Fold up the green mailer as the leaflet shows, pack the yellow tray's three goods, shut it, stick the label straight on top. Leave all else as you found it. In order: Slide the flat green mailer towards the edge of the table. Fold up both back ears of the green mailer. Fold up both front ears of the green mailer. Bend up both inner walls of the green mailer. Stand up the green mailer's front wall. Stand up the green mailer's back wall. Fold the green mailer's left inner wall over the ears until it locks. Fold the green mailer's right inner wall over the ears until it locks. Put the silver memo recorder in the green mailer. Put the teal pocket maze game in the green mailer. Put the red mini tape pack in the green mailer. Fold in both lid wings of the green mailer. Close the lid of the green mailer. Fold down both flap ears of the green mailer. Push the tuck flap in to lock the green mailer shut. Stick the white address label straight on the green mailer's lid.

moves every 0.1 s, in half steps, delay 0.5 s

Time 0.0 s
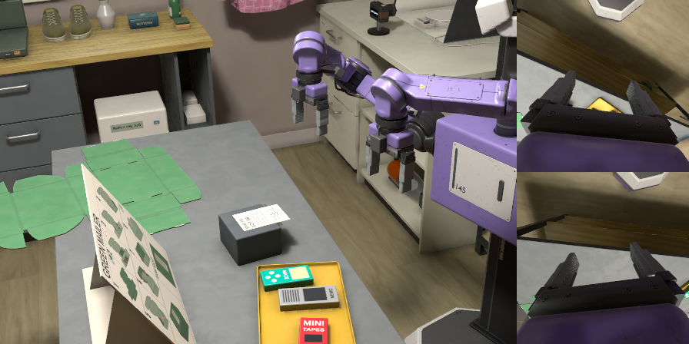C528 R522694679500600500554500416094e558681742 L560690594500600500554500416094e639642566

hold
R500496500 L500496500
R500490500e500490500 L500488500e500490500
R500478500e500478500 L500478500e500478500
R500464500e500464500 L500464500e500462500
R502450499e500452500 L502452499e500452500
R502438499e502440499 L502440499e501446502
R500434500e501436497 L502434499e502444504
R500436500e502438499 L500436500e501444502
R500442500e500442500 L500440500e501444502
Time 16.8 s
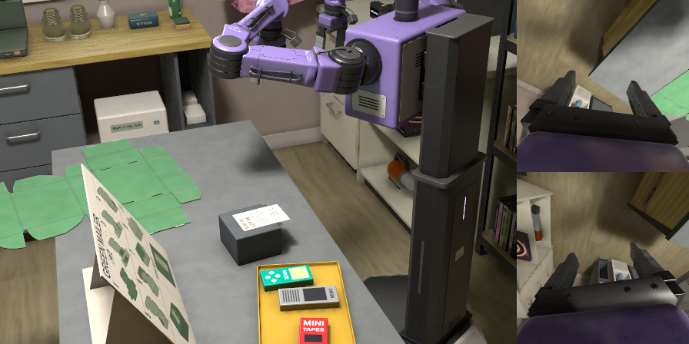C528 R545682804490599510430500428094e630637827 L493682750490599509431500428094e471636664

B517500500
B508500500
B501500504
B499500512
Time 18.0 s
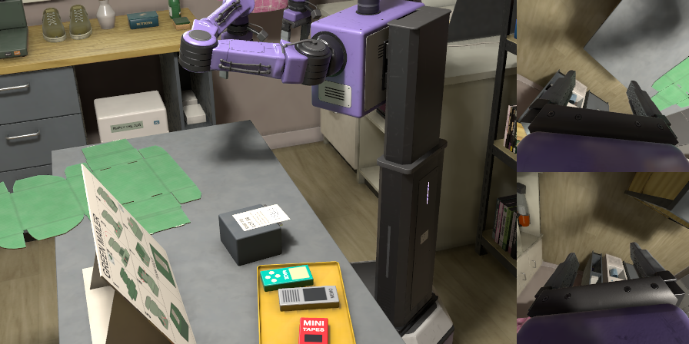C528 R518682819489599509436500423094e601637850 L470682761489599508436500423094e451636678

B500500579
B500500582
B500500584
R499500498500498500500 B500500584
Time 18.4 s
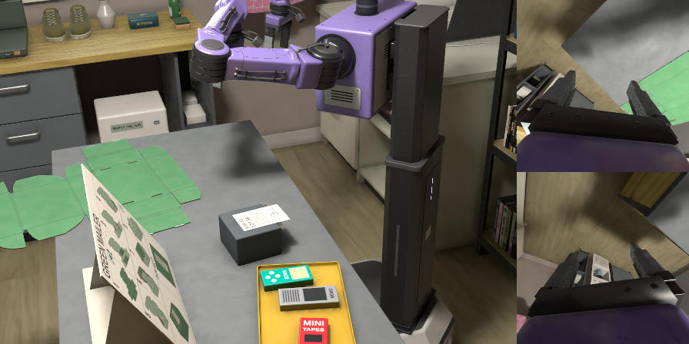C528 R499682805488599507453500412094e572637852 L464682739488599506453500412094e464636652

L502500499 B500500583
B500500581
B500500578
B500500574
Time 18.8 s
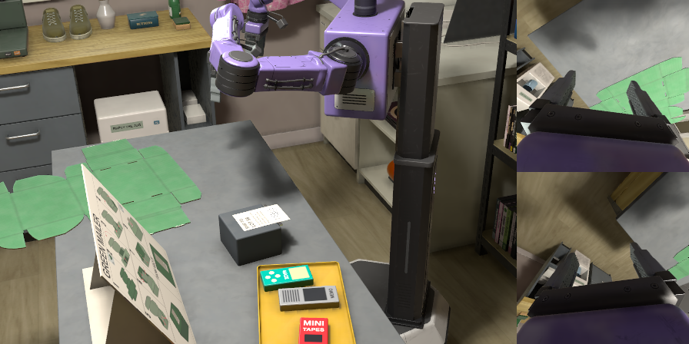C528 R481682784487599504475500403094e541637847 L462682712487599503475500403094e483636627

B500500568
R501500502 B500500561
B500500554
B500500546
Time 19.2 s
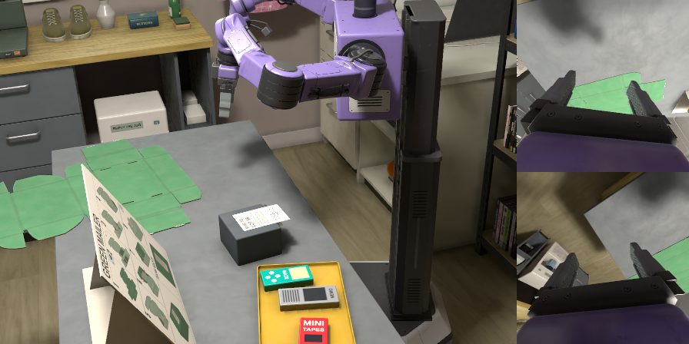C528 R469682760486599500499500400094e511637835 L468682685486599500499500400094e508636608

L499500503 B500500538
R501498502 B500500528
B500500518
R500500504500502500500 B500500508
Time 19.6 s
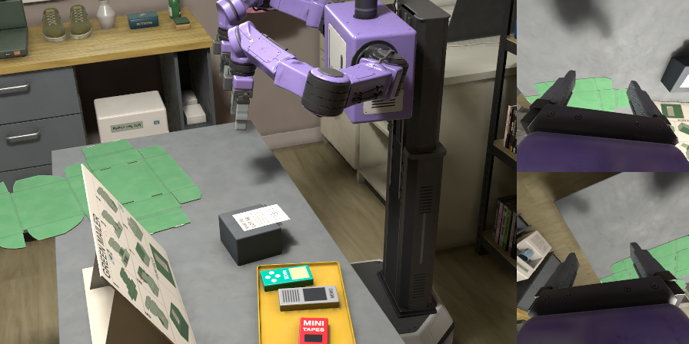C528 R463682739486599498518500402094e491637821 L476682665486599498517500401094e530636597

R500500504 L499500503
hold
hold
hold
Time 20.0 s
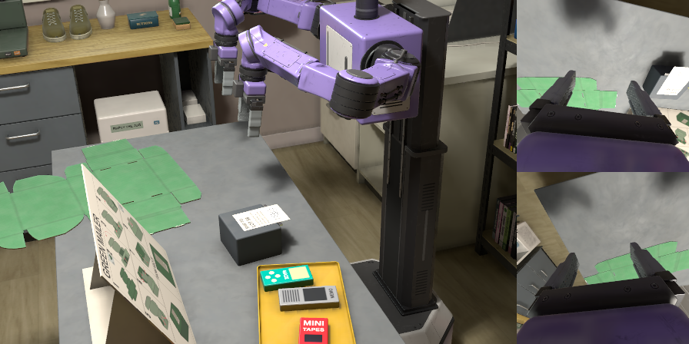C528 R462682730487599497526500403094e484637815 L481682657487599496525500403094e539636594

R465520495498496501500 L468524501501496502500
R428540494496494502500 L434548502502492504500
R399558493496490502500e482546484 L405568506502488506500e446538527
R384564493496490502500e481550480 L391576505501488506500e439546535
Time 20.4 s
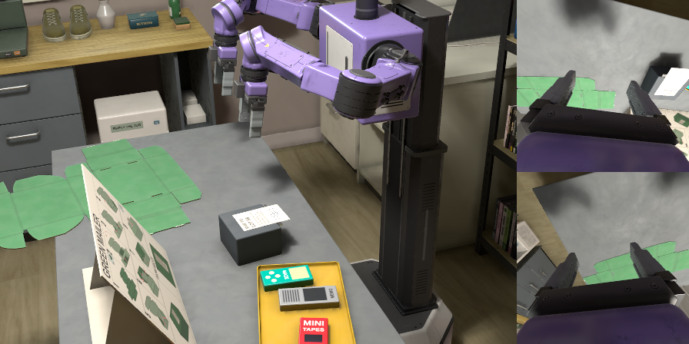C528 R462682729487599497526500403094e483637814 L482682657487599496526500404094e541636594

R383566491495490504500e480548474 L389578506501488506500
R383564491495490504500e482546473 L391578505501488508500
R386564492494488507500e480546467 L392578507501486508500
R384564493495488504500 L391578505501486508500
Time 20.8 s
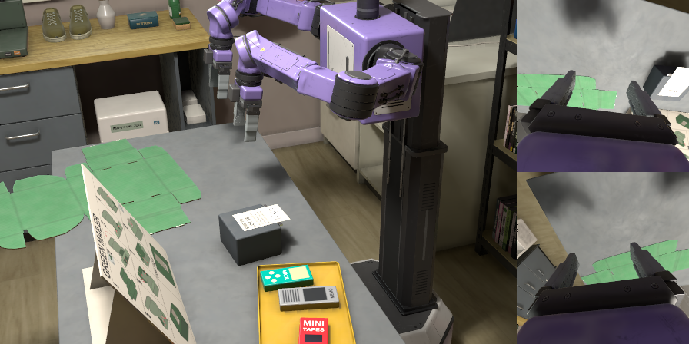C528 R456685729486599495528499404094e482638813 L476686657486599496529500404094e539637595

R383566491495488504500 L389578506501486508500
R383566491495490504500e480544448 L396576505501488508500
R383566491493490505500 L424554504503492507500
R390562492494490507500 L458530503
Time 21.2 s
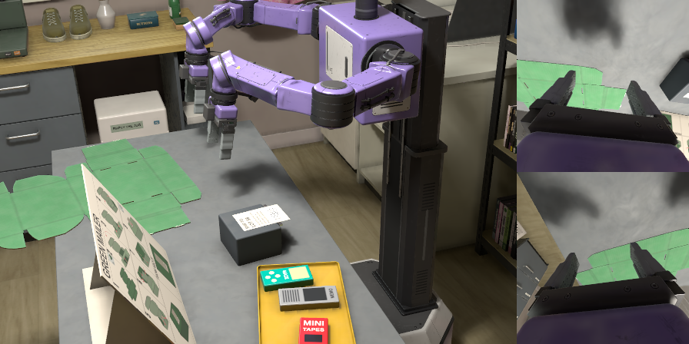C528 R436697727486599492534497406094e478647808 L457700658483598496536502407094e527646602

R420546495 L483512501502498504500
L496502500
R482508499499498503500
hold
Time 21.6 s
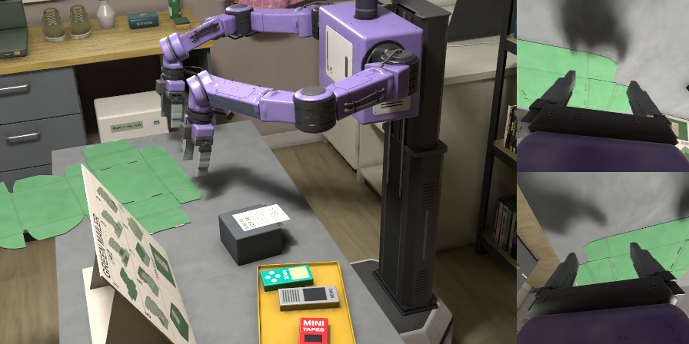C528 R419706726485598489539496408094e475652802 L442711659481598495542504409094e520651609

hold
hold
R488538497497500499500 L490540491501500502500e501524502
R480574493 L481576486503502501500e501542506
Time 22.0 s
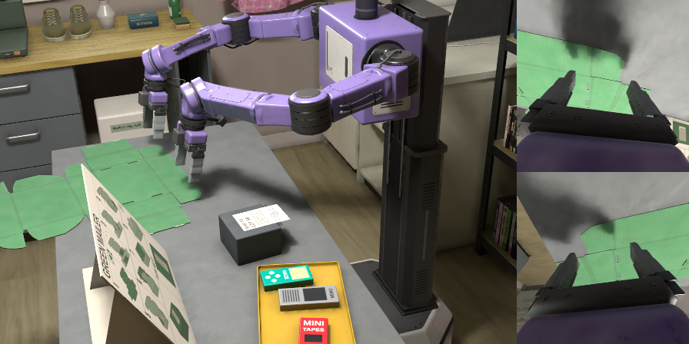C528 R407713725484598487543495410094e473657794 L438713659479598496543505410094e518653612

R481590491497500499500 L480592489503502501500e497550512
R490578487 L483578496e497538512
R501548487 L491548508e495524513
R509522485501500502500 L494522516e488514518
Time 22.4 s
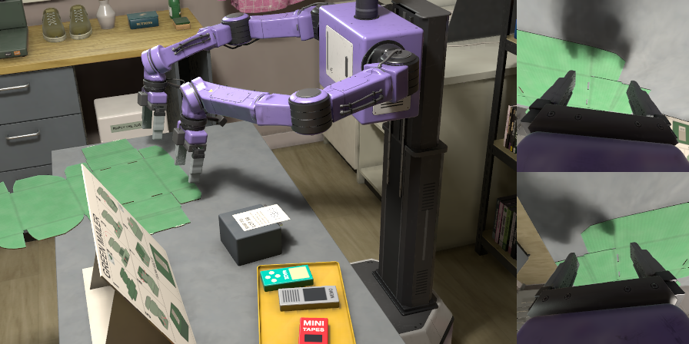C528 R407714725484598486543494410094e473657793 L438714659479598496543505410094e518653612

R508506488 L495506515498500501500
hold
hold
hold
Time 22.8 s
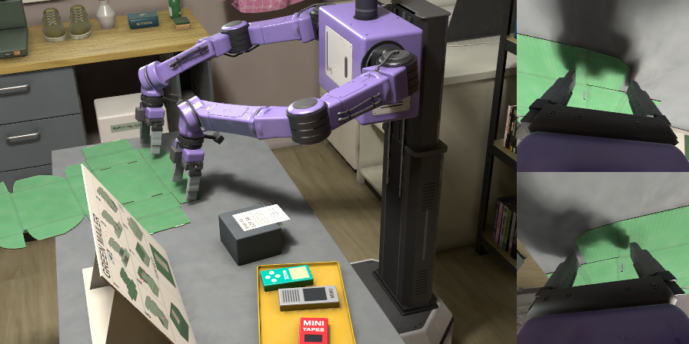C528 R404726723485598485543493410094e473662790 L435726657479598497542507410094e517659614

R518502497497502499500 L510500504
R536500498497504499500 L526500504503504501500
R563500499497506499500e511502547 L547500504503506501500
R585500501497508499500e516504558 L564500503503508501500
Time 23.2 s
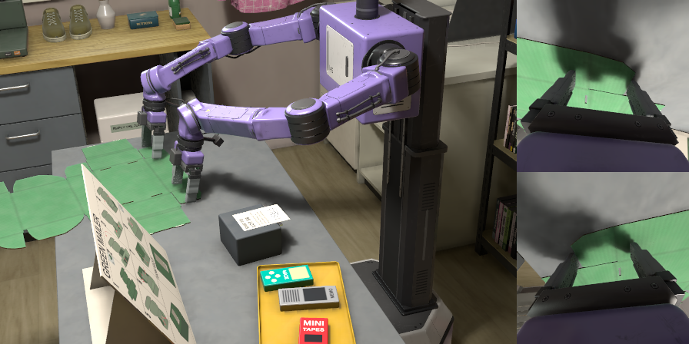C528 R405727722483598486543495410094e473663789 L435728659479598496543505410094e516661616

R605500501497510497500 L579500501502510499500
R614500502498512496500 L586500503502510499500
R621500503498512496500e521492560 L590500501502512499500e550498448
R623500502498512496500e522494556 L592500502504512498500e553502451
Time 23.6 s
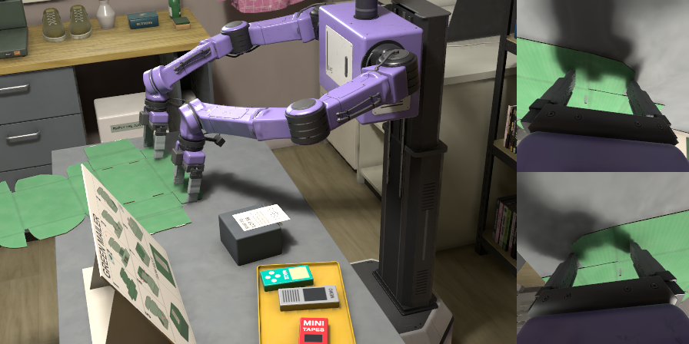C528 R409728723482598487541495409094e474663792 L438728659479598496541505409094e517660613

R625500503497512497500e524496551 L594498501504512498500e555502451
R624500501497512497500e521496543 L595500503504512498500e555498455
R618500502497512497500e518496538 L588500504502510499500e553498460
R609500501498510496500e515494531 L582500504502510499500
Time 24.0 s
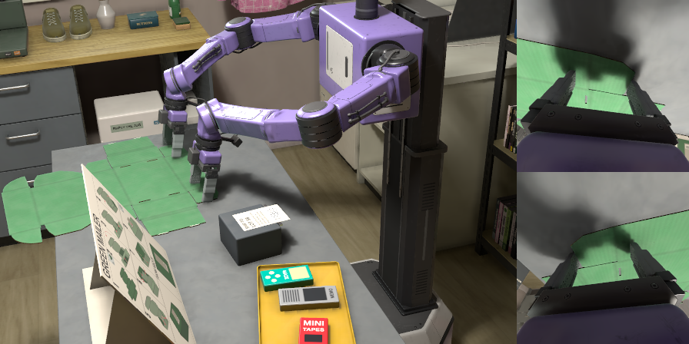C528 R425728724482598488536495407094e477662802 L450728658478598497536505407094e524659605

R594500501498508496500e512496523 L569500503502508499500
R576500500498508496500e509500516 L554500505502506499500
R549500499 L535500505
L519498505
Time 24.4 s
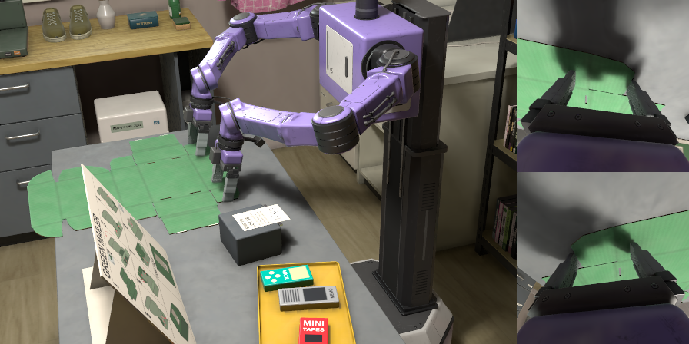C528 R441728725481597489531495405094e479661808 L463728658478598498530505405094e530659600

R509498505 L509498496
R498492512 L506492489
R486464513499500498500 L495464483504502498500
R470434506503500497500 L478436479500502496500
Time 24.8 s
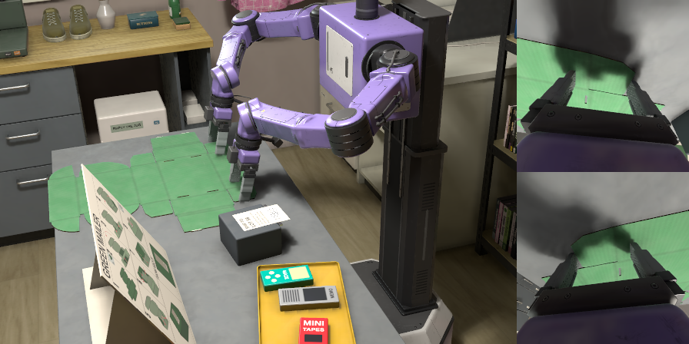C528 R455728725481598490526495404094e481661812 L473728658478598499526505404094e537659595

R443426494505500491500 L446426475500500489500
R416434481510500487500e467472449 L417434472497500484500e450470530
R396446475513500484500e460478426 L397446472497500482500e434476543
R392454472513500486500e460482417 L395454473496500480500e429482552
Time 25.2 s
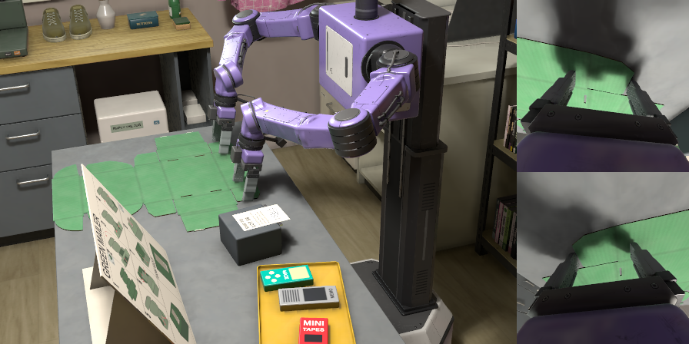C528 R456727726482598489525494403094e482661813 L475727657479598500526505404094e539659594

R422468479509500490500 L422466481
R458480488
L486492497
L497496499
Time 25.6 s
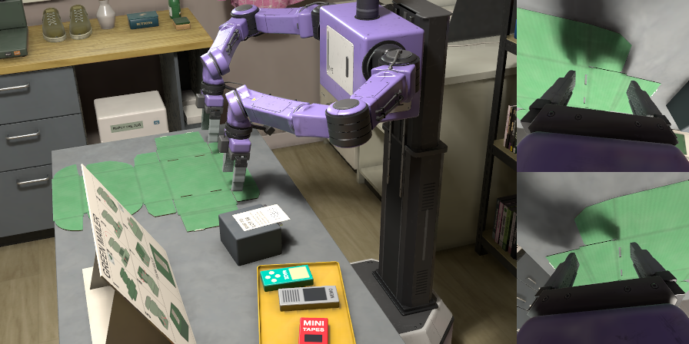C528 R445715725487599494525497403094e478655808 L464716652486599499526503403094e534653597

hold
hold
hold
hold
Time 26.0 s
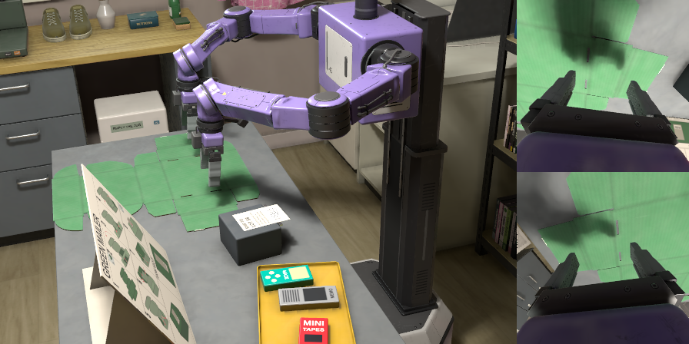C528 R435712722492600497525500403094e475653800 L454712650492600498526500403094e527651602

L502500499
hold
hold
hold
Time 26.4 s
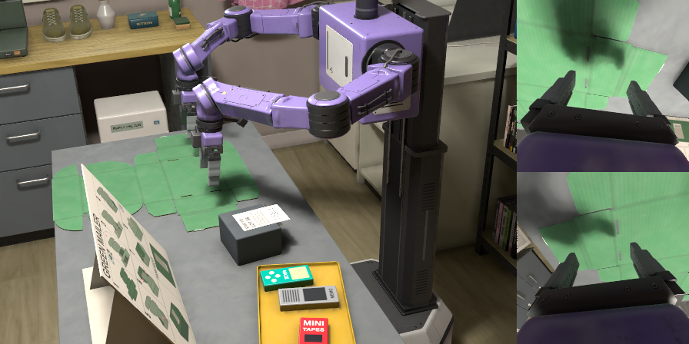C528 R435711722492600497525500403094e475653800 L454711650491600498526500403094e527651602

R466512491496500506500 L466512491501500506500
R431524481493500514500 L431524481500500515500
R402534474489500520500e492530466 L402534474499500522500e477532523
R392538470488500523500e493536462 L392540470500500526500e476536525
R389540469486500523500e494538459 L390540471501498528500e475538528
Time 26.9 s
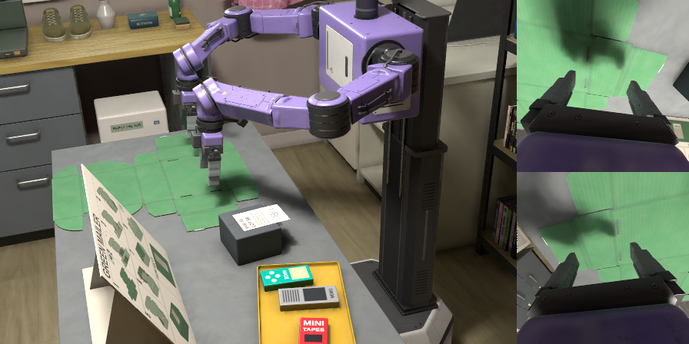C528 R435711722491600497525500403094e475653800 L454712650491600498526500403094e527651602

R392538470487500525500e494534455 L392540472501498528500e472534531
R399538471488500523500e494532455 L400538473498498527500e476534536
R411540475489500520500 L410538477499500524500
R439542478493500514500 L436542488
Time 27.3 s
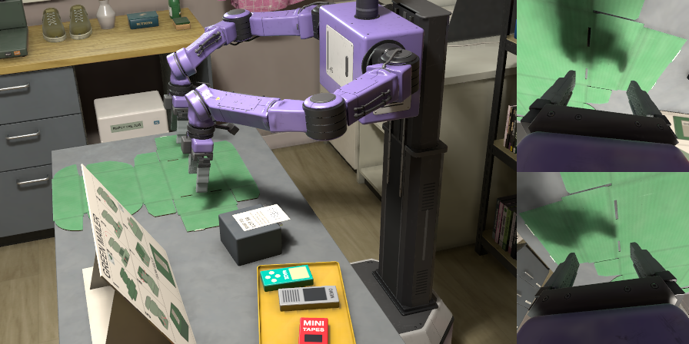C528 R423716719484598493525497403094e474657796 L442716646482598498526502403094e524655605

R467542484496500510500 L464542498
R490528482 L483530511498500505500
R502514480502500504500 L493516518
R506504482503500503500 L494504518494500501500
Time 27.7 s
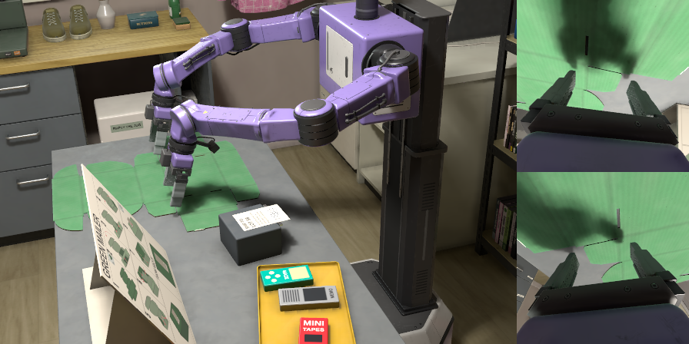C528 R408721715474596487526494403094e473661790 L428721643471596498526506404094e520659609

R503500486507500501500 L495500515493500499500
R500492489517500504500 L496492510482500494500
R502478488522500506500 L497478512478500494500
R504458483512500503500e494480475 L497458519488500497500e486482519
